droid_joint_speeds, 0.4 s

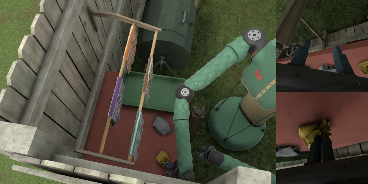R joints 83 -5 -105 61 -123 106 -47, 895 129 48, 29 -66 -69, 92 40 0, 4. L joints 25 37 -29 121 67 -93 -32, 650 155 54, 7 -48 -87, 99 15 0, 49. Torso joints 730. Base. Camera 1053 346 1820, -12 -40 -91, -89 45 -8

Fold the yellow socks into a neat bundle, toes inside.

[-0.02, -0.03, -0.01, -0.04, 0.00, 0.00, 0.00, 1.00, 0.00, 0.00, 0.00, 0.00, 0.00, 0.00, 0.00, 0.56, 0.000, 0.000, 0.000, 0.000]
